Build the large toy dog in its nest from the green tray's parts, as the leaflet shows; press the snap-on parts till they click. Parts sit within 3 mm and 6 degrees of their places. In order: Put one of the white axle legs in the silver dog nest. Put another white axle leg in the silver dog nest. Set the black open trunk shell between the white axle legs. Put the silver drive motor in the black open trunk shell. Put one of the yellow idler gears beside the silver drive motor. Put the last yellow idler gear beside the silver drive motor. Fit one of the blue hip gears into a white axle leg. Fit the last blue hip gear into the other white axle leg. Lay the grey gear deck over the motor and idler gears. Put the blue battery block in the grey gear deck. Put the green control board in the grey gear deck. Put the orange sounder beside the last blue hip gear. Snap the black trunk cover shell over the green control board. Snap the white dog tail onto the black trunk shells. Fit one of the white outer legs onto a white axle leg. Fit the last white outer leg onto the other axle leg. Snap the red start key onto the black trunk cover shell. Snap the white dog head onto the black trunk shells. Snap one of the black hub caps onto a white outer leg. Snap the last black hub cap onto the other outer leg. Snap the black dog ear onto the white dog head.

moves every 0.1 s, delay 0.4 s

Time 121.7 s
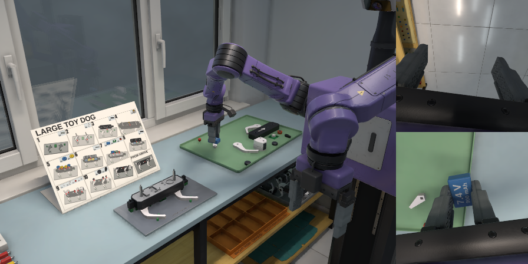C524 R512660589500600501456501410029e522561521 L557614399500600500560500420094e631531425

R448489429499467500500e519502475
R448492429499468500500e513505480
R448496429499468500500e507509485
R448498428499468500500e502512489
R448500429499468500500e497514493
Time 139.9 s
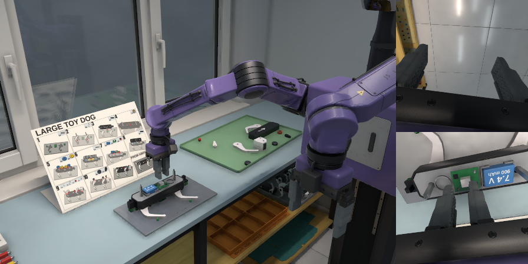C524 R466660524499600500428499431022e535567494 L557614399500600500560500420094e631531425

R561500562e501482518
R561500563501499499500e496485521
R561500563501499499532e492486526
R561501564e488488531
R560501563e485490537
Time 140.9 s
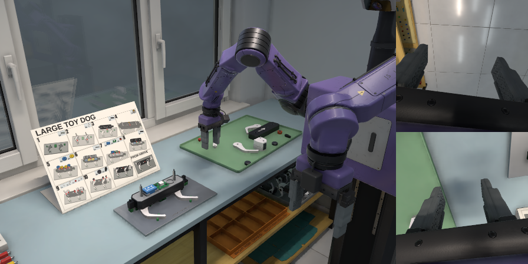C524 R512656572499600500429499429054e537548511 L557614399500600501560500420094e631531425

R561500564e489507567
R561500564
R562501564501499499500
R562501564
R562500564e509522569
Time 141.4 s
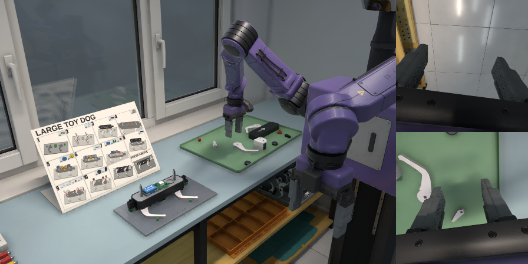C524 R537656598499600499431498428054e530547535 L557614399500600501560500420094e631531425

R562500564502499498500e511528566
R561502563e507542563
R561505563e505559563
R560514562501499499500e507577562
R558526561e515591559
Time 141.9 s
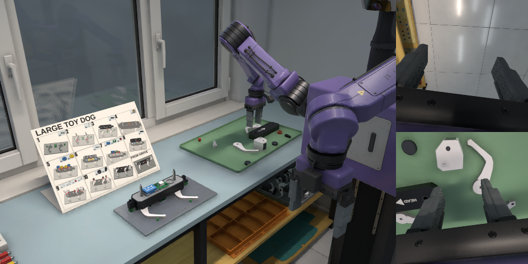C524 R562656625498600499431498427054e531551566 L557614399500600501560500420094e631531425

R550536553e524588550
R539541540501499500500e527571536
R526535526
R514525513
R506514506
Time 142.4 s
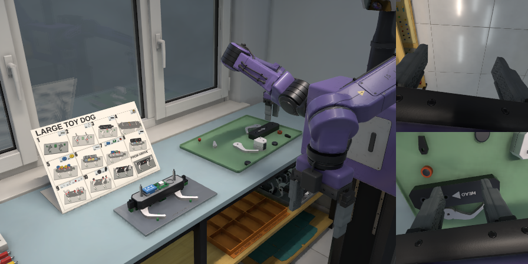C524 R587660650500600499432499427054e534577592 L557614399500600501560500420094e631531425

hold
hold
hold
hold
R502503498500500500479
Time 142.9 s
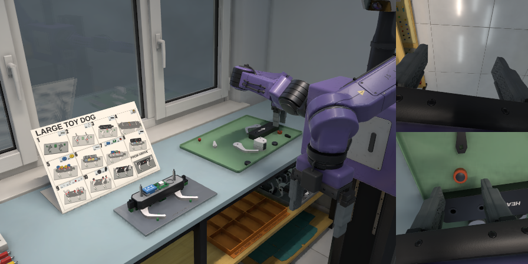C524 R598673661500600499433499426054e543597602 L557614399500600500560500420094e631531425

R503508497
R504517496
R504523496
R503523498
R501517499
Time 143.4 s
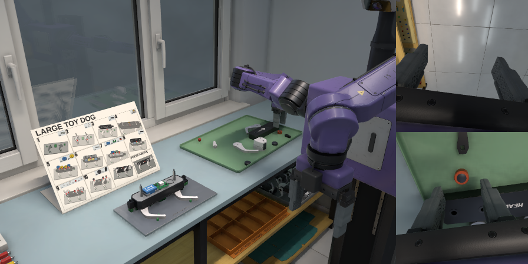C524 R598674661500600500433500426037e543597603 L557614399500600500560500420094e631531425

R500509500
hold
hold
R500500500501500500467
hold
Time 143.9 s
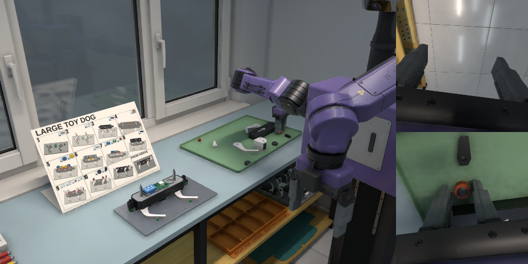C524 R600682660500600499433499426033e544600603 L557614399500600500560500420094e631531425

R500500500
hold
hold
hold
R500495500
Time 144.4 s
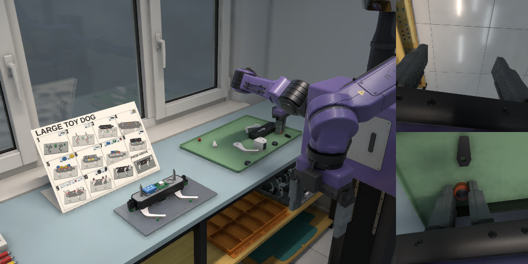C524 R600683660500600500433500426022e544600603 L557614399500600500560500420094e631531425

R499488499
R496473496500499500500
R490461490499497500500
R477457478499493500500
R463462465499488500500
R451474453500484500500
R443484445499481500500e462451447
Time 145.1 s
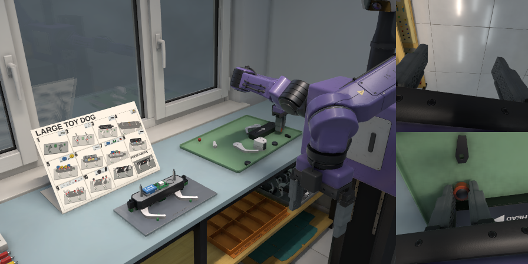C524 R599678660500600501433500426022e543598603 L557614399500600500560500420094e631531425

R440491441499480500500
R439493440499479499500
R439494439499479499500
R439493438499479500500
R439493438498480500500e487474423
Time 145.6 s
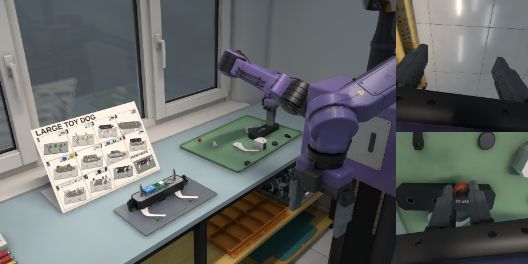C524 R581665643500600501449501414022e530579589 L557614399500600500560500420094e631531425

R440493438498480500500e493479421
R440494439499480500500e500483420
R441494438499479500500e508484421
R441494438499479500500e515487423
R442493438499480500500e521489427
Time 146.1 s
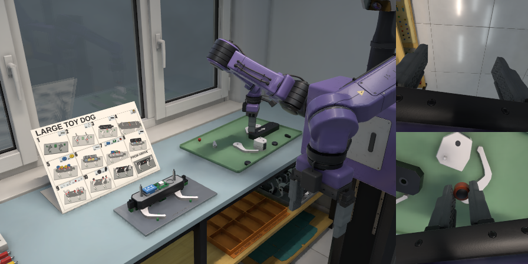C524 R555662618500600501476501403022e520564559 L557614399500600500560500420094e631531425

R441493438499480500500e526492433
R441493437499480500500e529494440
R441493437499479500500e531497447
R441493437499479501500e530499454
R441493436499479501500e528502462
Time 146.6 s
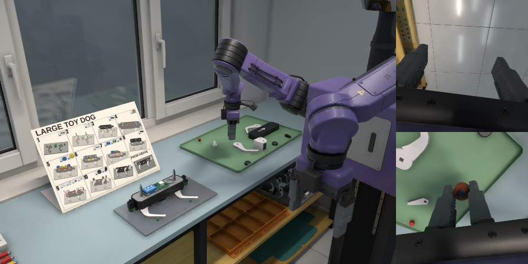C524 R530659592500600501505501400022e522558525 L557614399500600500560500420094e631531425

R442493436499480501500e524503469
R442493436499480500500e519505475
R442493436499480500500e514501485
R442494435499480500500e508498493
R444495436499480501500e503494503
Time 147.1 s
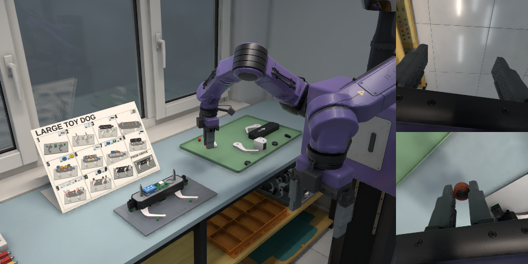C524 R505656566500600501535501406022e535557502 L557614399500600500560500420094e631531425

R449497442499482501500e498497504
R457501451499485501500e494504503
R470510466499490501500
R482521480499494501500
R491530490499497501500
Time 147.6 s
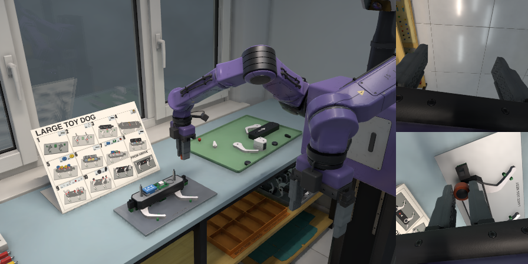C524 R482654540501600501560500420022e540558496 L557614399500600500560500420094e631531425

R497534496
R499528499
R500519500e494511498
hold
hold
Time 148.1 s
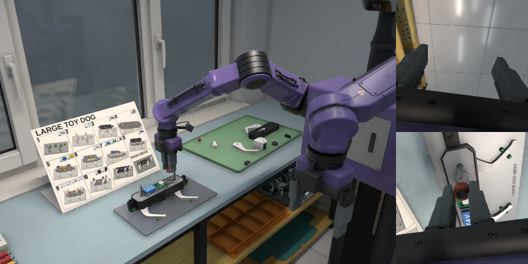C524 R472661528500600500570500428022e536562497 L557614399500600500560500420094e631531425

R500500500
hold
hold
hold
R501501501
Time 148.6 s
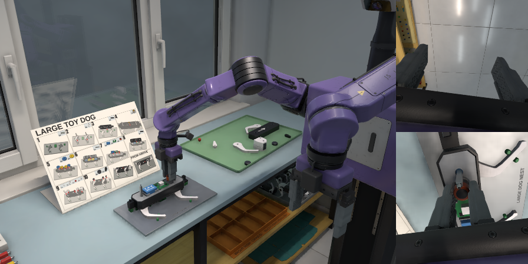C524 R472667528500600500570500428022e534566496 L557614399500600500560500420094e631531425

R501503501
R501505501
R500507500
R500507500
R500507500
hold
R500503500
hold
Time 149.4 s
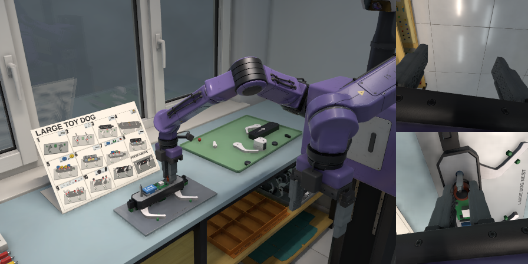C524 R472669528500600500570500428022e533566496 L557614399500600500560500420094e631531425

hold
R500501500501500500514
hold
hold
hold
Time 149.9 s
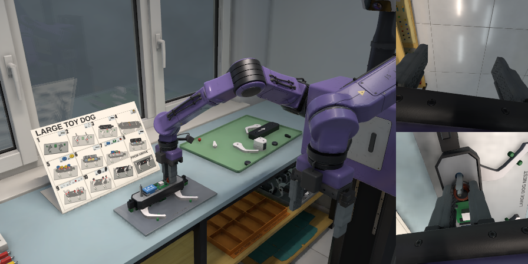C524 R472670528500600500570500428022e533567497 L557614399500600500560500420094e631531425

R500497500
R501492500
R502483502500501500500
R506471507500505500500
R513464517500511500500e514478501
R526469533499521500500e514478503
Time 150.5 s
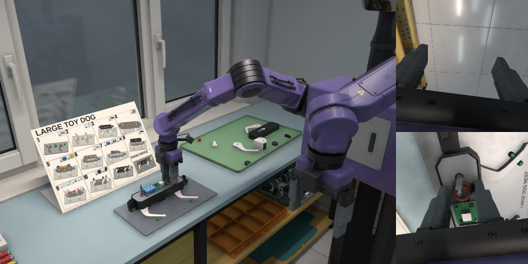C524 R472671528500600501570501428036e533568496 L557614399500600500560500420094e631531425

R539480548500531500500e510481506
R549491560500540500500e504484511
R554497566500544500500e498486515
R556500569500546499500e492489520
R557500570500546499540e487491525
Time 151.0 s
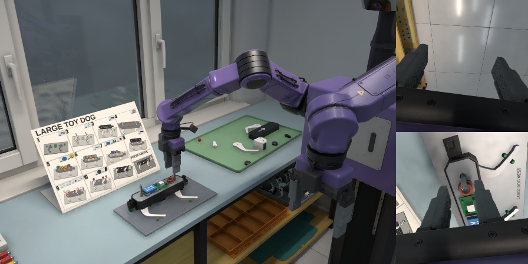C524 R476660533499600501561501421036e537561497 L557614399500600500560500420094e631531425

R557500570500547499540e483493530
R557500570500547500540e479495536
R557500570501547500540e477498542
R557501571501546499540e475501549
R558500571501546499519e475504555
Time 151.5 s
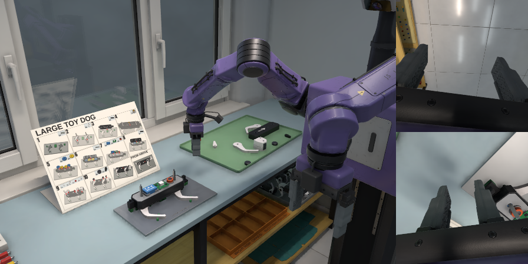C524 R497657560500600500504500400036e536554504 L557614399500600500560500420094e631531425

R558500571501546499500e477507562
R558500571501547499500e481509567
R558500571501547499500e486512571
R558500571501547499500e491516574
R558500571501546500500e497519575
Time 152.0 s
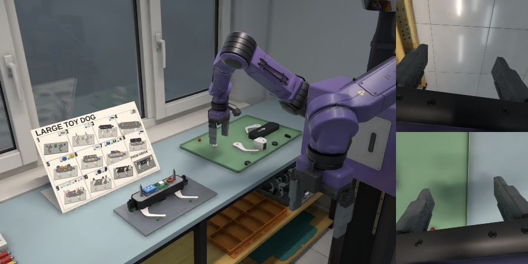C524 R521657590499600499440499420088e527553522 L557614399500600501560500420094e631531425

R558500571501546499500e504522575
R558500572501546499500e511525574
R558500572501546499500e517529572
R558501571501546499500e522533570
R556505569501545499500e526539566
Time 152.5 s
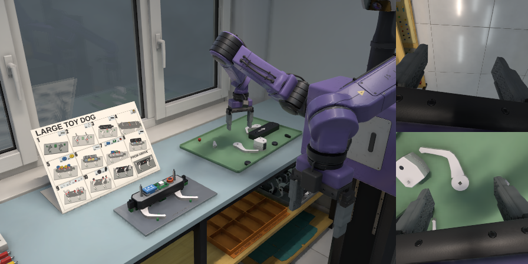C524 R545657619500600499403499476088e522558553 L557614399500600501560500420094e631531425

R552511563501541499500e528545559
R541522551501533499500e525548547
R529528536502523500500e518545532
R516525520502513500500
R508517510
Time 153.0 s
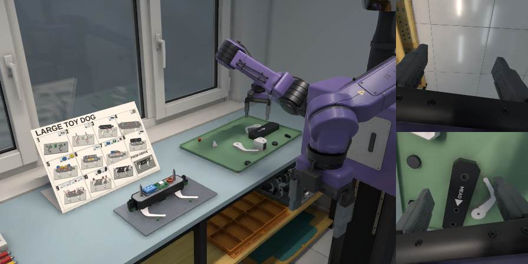C524 R569658649500600499409500542088e529570583 L557614399500600501560500420094e631531425

R502508504
hold
hold
hold
R499503500500500500479
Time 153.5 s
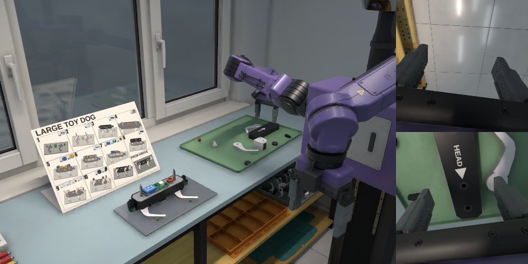C524 R581667663500600499428500569088e537586597 L557614399500600500560500420094e631531425

R499506499
R497515497
R496522496
R497528497
R498528498
R500522499
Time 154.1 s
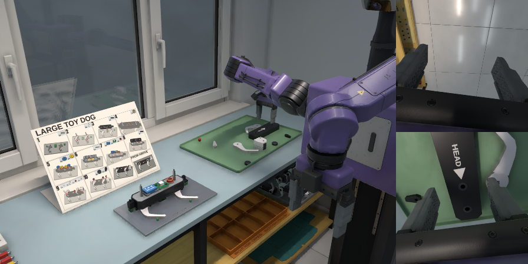C524 R581668663500600500428500570067e537586597 L557614399500600500560500420094e631531425

R500515499
hold
hold
hold
R500500500500500500460
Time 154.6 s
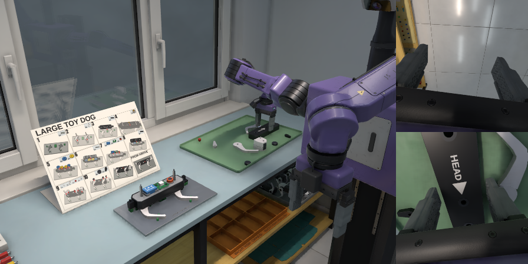C524 R580679662500600500428500570067e538589598 L557614399500600500560500420094e631531425

R500500500500500500460
R500500500500500500460
R500500500500500500490
R500500500500500500490
R500500500500500500490
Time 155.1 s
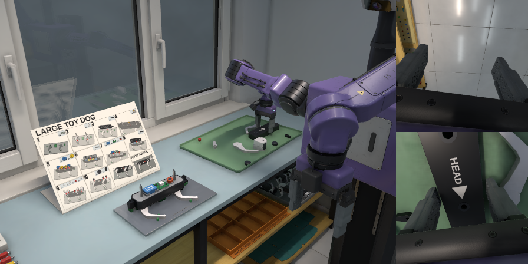C524 R580681662500600500428500570059e538590599 L557614399500600500560500420094e631531425

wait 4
R500494500
R499487498
R494473492
R486464482
R473464467
R461472452
R451480441
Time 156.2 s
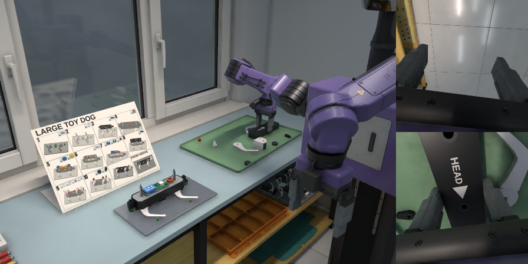C524 R580678662500600500428500570057e538589598 L557614399500600500560500420094e631531425

R447485434
R445486431
R445486431499501500500
R445486431e488472424
R445486431e493477422
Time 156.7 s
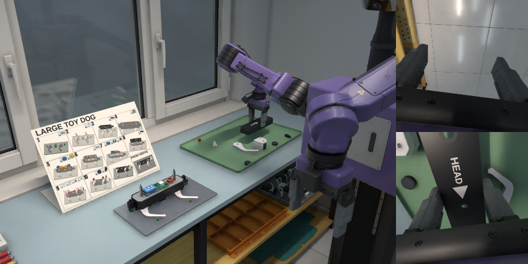C524 R566666645500600501428499570057e529572584 L557614399500600500560500420094e631531425

R445487431e500481421
R444486431e508484422
R445486431e515487424
R445486431e520491427
R445486431e525494433
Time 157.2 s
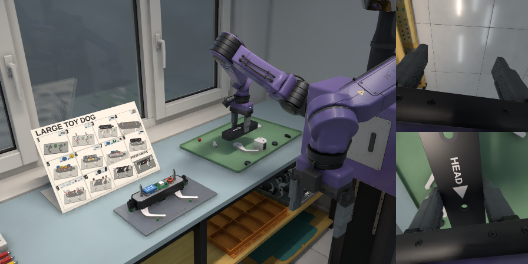C524 R542660617500600501429499570057e522558554 L557614399500600500560500420094e631531425

R445487431499501500500e528497439
R445487431e529499447
R444488431e528502454
R444491432e524505462
R444495431e519508469
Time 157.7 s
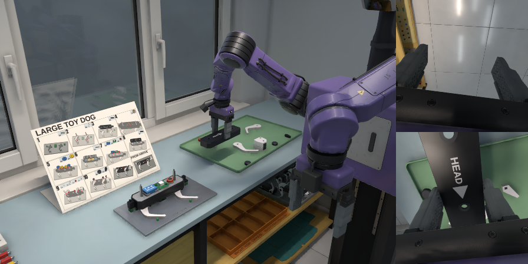C524 R519654588500600501429499570057e528553521 L557614399500600500560500420094e631530425

R444497431e514510475
R443499431e508512480
R443499431e503514485
R444500431e498515489
R446500433499501501500e494516492
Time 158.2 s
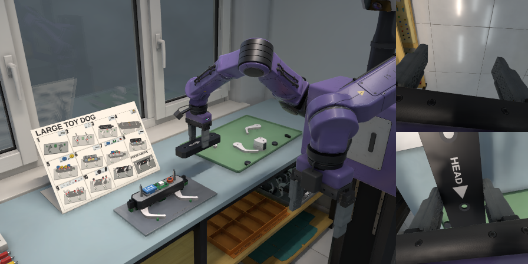C524 R496651560500600501430500571057e538554501 L557614399500600500560500420094e631531425

R449500437e490517496
R459503449e489516498
R470506463
R483510478
R492511490
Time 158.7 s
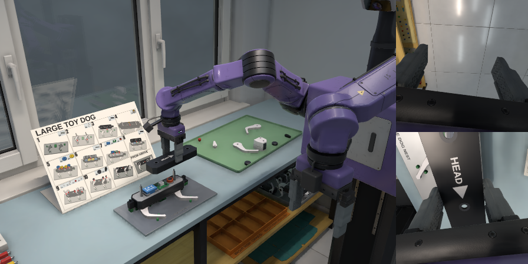C524 R472650531501600501430500571057e540560494 L557614399500600500560500420094e631531425

hold
R499504499500500500500
hold
hold
hold
